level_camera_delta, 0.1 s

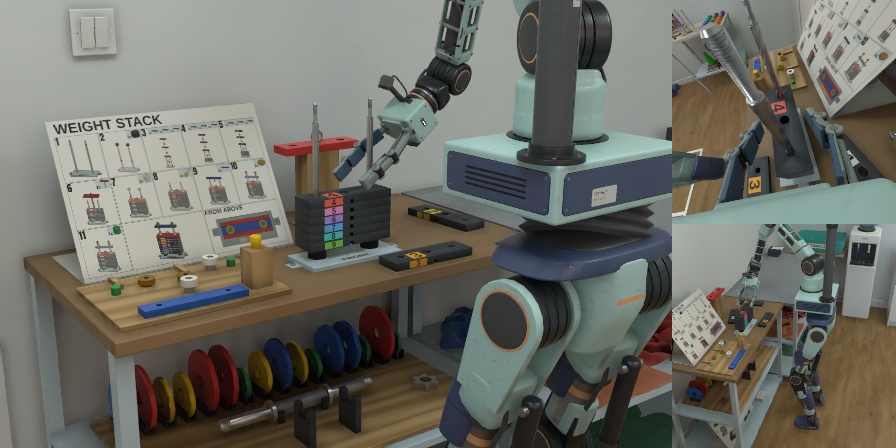R 36 356 1599, -66 61 -45, -56 1 83, 75. Base. Camera 502, 0 27 96, 100 0 0

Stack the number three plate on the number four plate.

R535486515501500502500 B500500500
